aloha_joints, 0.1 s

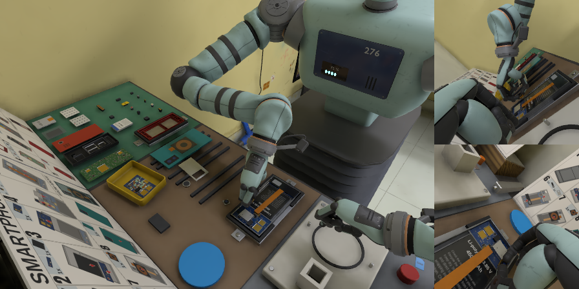R joints 66 37 -65 124 60 -112 115, 455 -24 30, 5 1 -100, 98 20 5, 1, tips 15 29 90, 15 49 92, 6 37 56. L joints 36 65 -30 117 127 -54 -36, 437 135 81, 2 -44 -90, -16 88 -44, 0, tips 18 -37 67, 15 -40 105, 5 -37 62. Torso joints 162. Base. Camera 804 197 537, -56 -52 -64, -69 73 1
[0.635, 1.141, -0.523, 2.035, 2.224, -0.941, -0.634, 0.00, 0.018, -0.037, 0.067, 0.015, -0.040, 0.105, 0.005, -0.037, 0.062, 1.146, 0.650, -1.139, 2.163, 1.053, -1.958, 2.002, 0.01, 0.015, 0.029, 0.090, 0.015, 0.049, 0.092, 0.006, 0.037, 0.056, 0.162, 0.000, 0.000, 0.000]

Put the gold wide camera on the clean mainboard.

[0.634, 1.141, -0.523, 2.035, 2.225, -0.941, -0.635, 0.00, 0.018, -0.037, 0.067, 0.014, -0.040, 0.104, 0.005, -0.037, 0.063, 1.164, 0.578, -1.138, 2.103, 1.081, -2.037, 2.083, 0.00, 0.015, 0.033, 0.089, 0.016, 0.045, 0.090, 0.006, 0.037, 0.056, 0.162, 0.000, 0.000, 0.000]
